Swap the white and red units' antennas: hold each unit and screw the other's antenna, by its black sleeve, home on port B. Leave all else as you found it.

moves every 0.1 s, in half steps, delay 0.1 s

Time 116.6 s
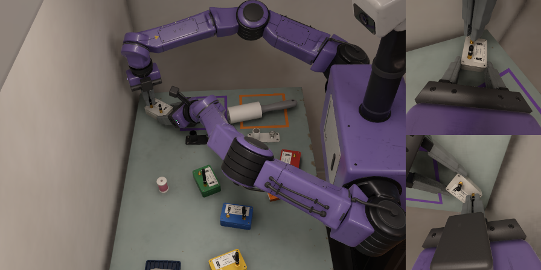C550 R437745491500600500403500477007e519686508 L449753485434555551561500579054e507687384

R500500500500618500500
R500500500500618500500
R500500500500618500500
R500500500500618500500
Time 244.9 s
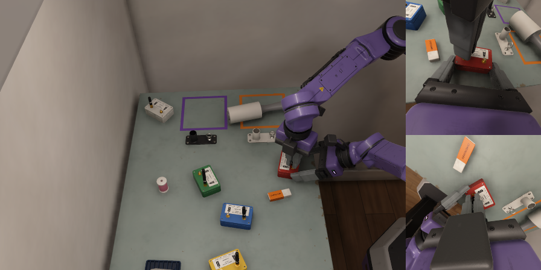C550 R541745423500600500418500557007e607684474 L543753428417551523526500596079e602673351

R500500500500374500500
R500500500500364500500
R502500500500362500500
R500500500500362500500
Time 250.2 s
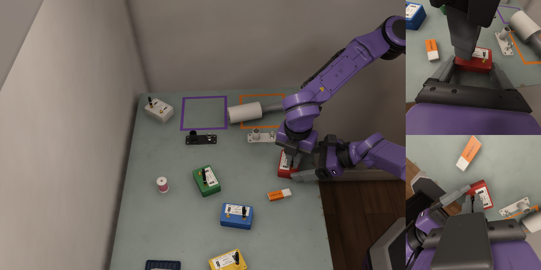C550 R541745423500600500415500553007e607684475 L543753428417551523526500596079e602673351

hold
hold
R500500500500452500510
R500500500500406500508
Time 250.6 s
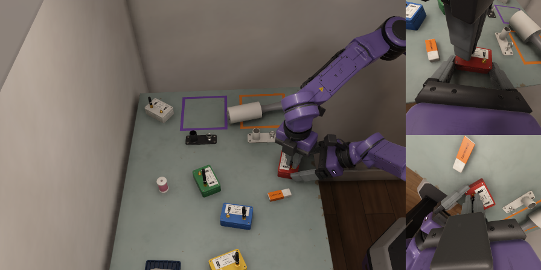C550 R541745423500600500419500558007e607685475 L543753428417551523526500596079e602673351

R500500500500372500500
R500500500500364500500
R500500500498362500500
R500500500498362500500
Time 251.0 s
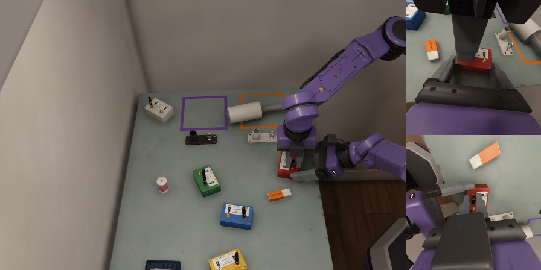C550 R541745423501600500400501498015e607684474 L543753428417551523526500596079e602673351

R500500500498362502500
R500500500500362502500
R500498500500362502500
R500498500500362500500
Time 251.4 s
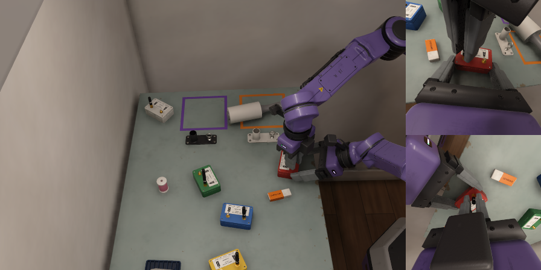C550 R541746423500600500434500425015e607684475 L543753428417551523526500596079e602673351

R500500500500362500500
R500500500498362500500
R500500500498362500500
R502500500498362500500
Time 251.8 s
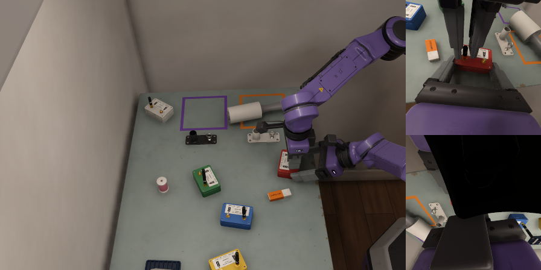C550 R541745423501600500512500401015e607684474 L543753428417551523526500596079e602673351

R502500500500362502500
R500500500500362502500
R500500500500362502500
R500500500500362500500
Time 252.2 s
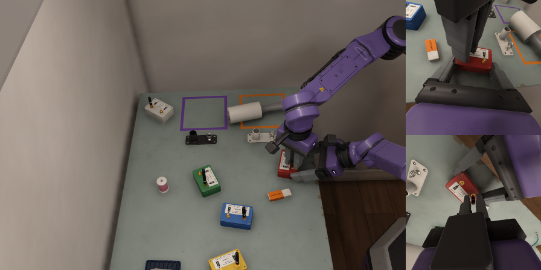C550 R541745423500600500581500442015e607684474 L543753428417551523526500596079e602673351

R500500500498362500500
R500500500498362500500
R500500500500362500500
R500500500500370500500
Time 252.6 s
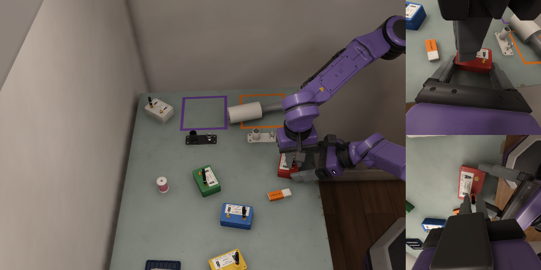C550 R541745423500600499598500521015e607684475 L543753428417551523526500596079e602673351

R500500500500410500500
R500500500500454500500
hold
R500500500500498500484
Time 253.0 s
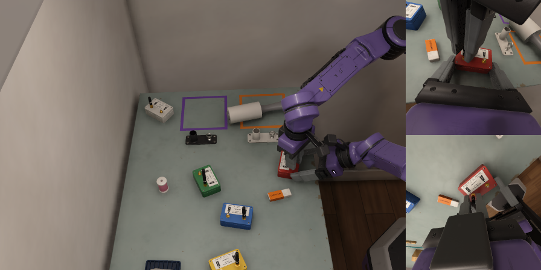C550 R541745423500600500569500573015e607684474 L543753428417551523526500596079e602673351

R500498500500500500500
hold
hold
R500500500500508500500
R500500500500546500500
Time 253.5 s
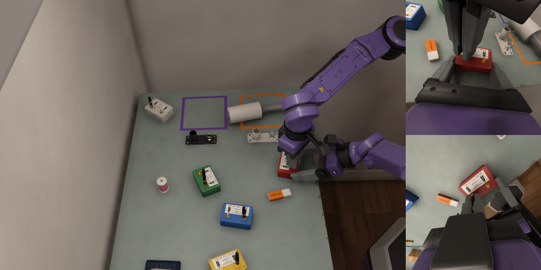C550 R541745423500600500568500574008e607684474 L543753428417551523526500596079e602673351

R500500500500590500500
R500500500500624500500
R500500500500634500500e502494498
R500500500500638500500
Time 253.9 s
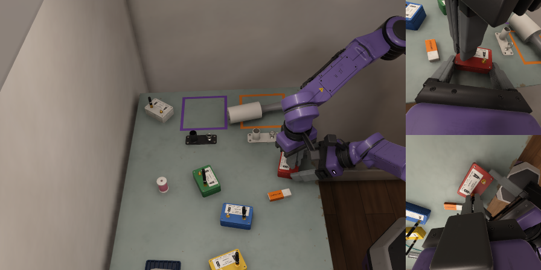C550 R541745423500600500592500539008e607684474 L543753428417551523526500596079e602673351

R500500500500638500500
R500500500502638500500
R500500500500638498500
R502500500500638498500
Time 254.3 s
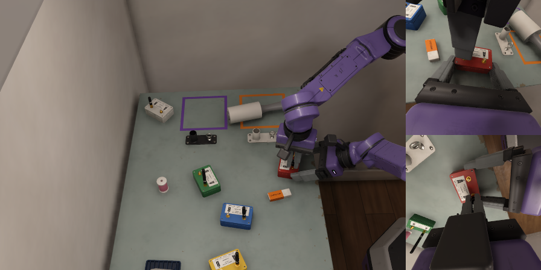C550 R541745423500600500591500458008e607683474 L543753428417551523526500596079e602673351

R502500500500638500500
R502500500502638498500
R502500500502638498500
R502500500500638498500
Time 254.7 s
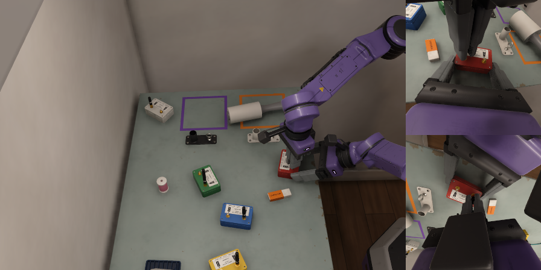C550 R541746423500600500530500405008e607684474 L543753428417551523526500596079e602673351

R502500500500638500500
R502500500500638498500
R502500500502638498500
R502500500502638498500
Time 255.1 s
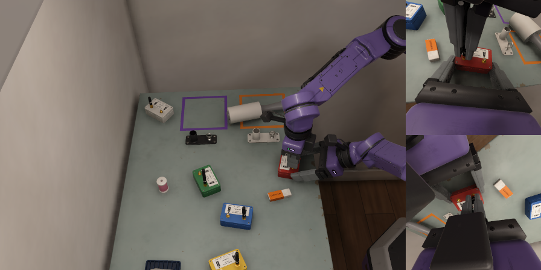C550 R541746423500600499449499414008e607684475 L543753428417551522526500596079e602673351

R502500500500638498500
R500500500500638498500
R500500500500638498500
R500500500502638498500
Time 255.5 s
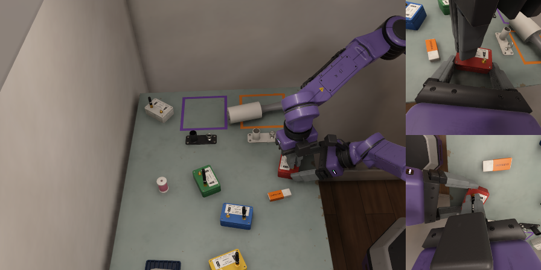C550 R541746423500600499402500480008e607684475 L543753428417551522526500597079e602673351

R502500500500630500500
R502500500500592500500
hold
hold
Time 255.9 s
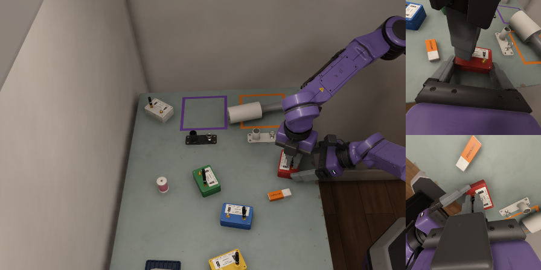C550 R541746423500600500415500553008e607684475 L543753428417551523526500596079e602673351

hold
hold
R500500498500454500510
R500500498500408500508
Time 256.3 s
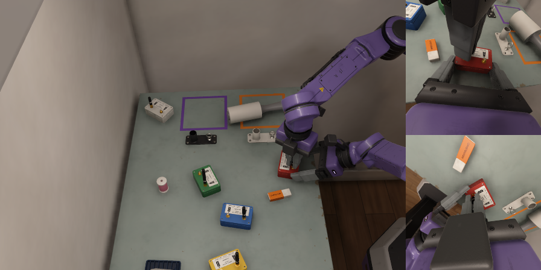C550 R541746423500600500418500558008e607684475 L543753428417551523526500596079e602673351

R500500500500374500500
R500498500500364500500
R500498502500362500500
R500498500500362500500
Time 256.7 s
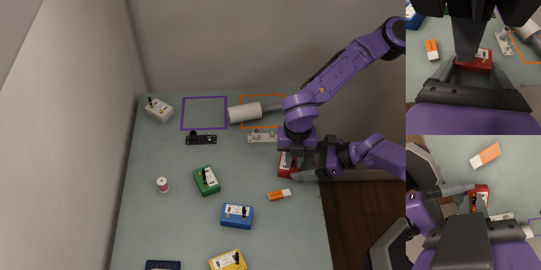C550 R541746423500600500400500499016e607684474 L543753428417551523526500596079e602673351

R500500500498362500500
R500500500498362500500
R500500500498362502500
R500500500500362502500
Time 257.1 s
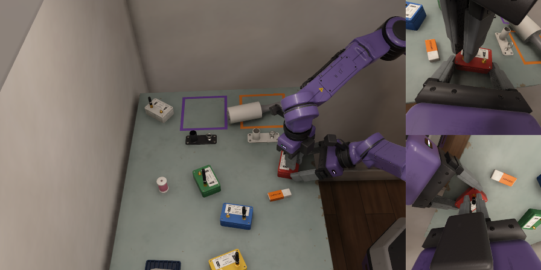C550 R541745423501600500434500425016e607684474 L543753428417551523526500596079e602673351

R500500500500362502500
R500500500500362500500
R500500500498362500500
R500500500498362500500
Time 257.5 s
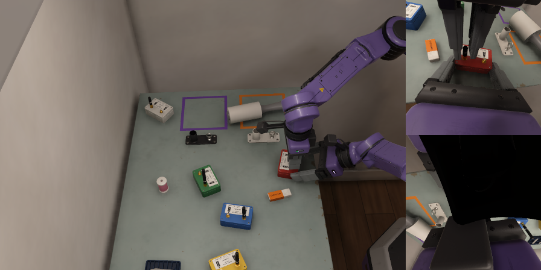C550 R541746423500600500511500401016e607684474 L543753428417551523526500596079e602673351

R500500500498362500500
R500500500500362502500
R500500500500362502500
R500500500500362502500
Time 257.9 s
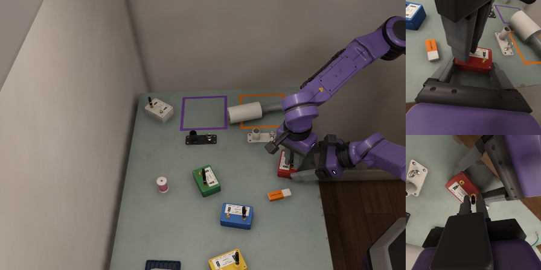C550 R541746423501600500581499442016e607684474 L543753428417551523526500596079e602673351

R500500502500362500500
R500500500500362500500
R500500500500362500500
R500500500498370500500
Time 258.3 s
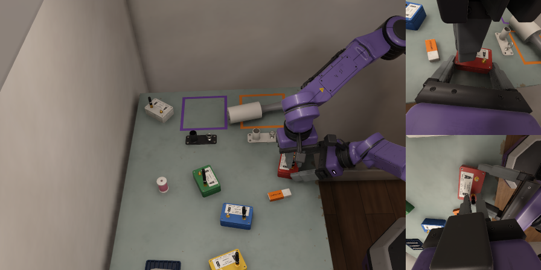C550 R541746423500600500598500521016e607684474 L543753428417551523526500596079e602673351

R500500500500408500500
hold
R500500500500486500500
R500498500500498500484
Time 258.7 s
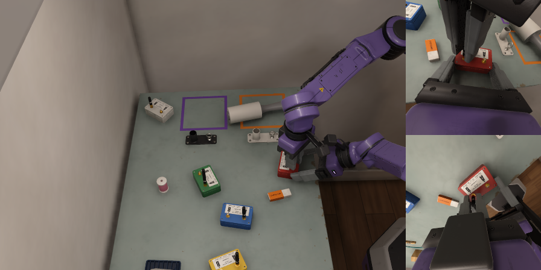C550 R541746423500600500568500573016e607684474 L543753428417551523526500596079e602673351

hold
hold
hold
R500500500500508500500
R500500500500546500500
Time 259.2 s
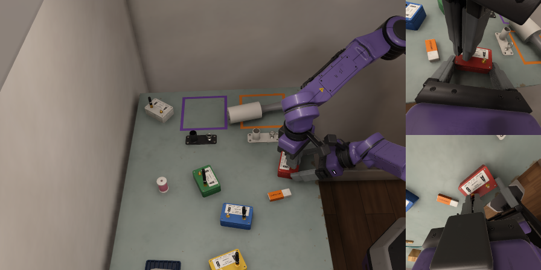C550 R541746423500600500568500574007e607684474 L543753428417551523526500596079e602673351

R500500500500590500500
R500500500500624500500
R500500500500636500500e502494498
R500500500500638500500
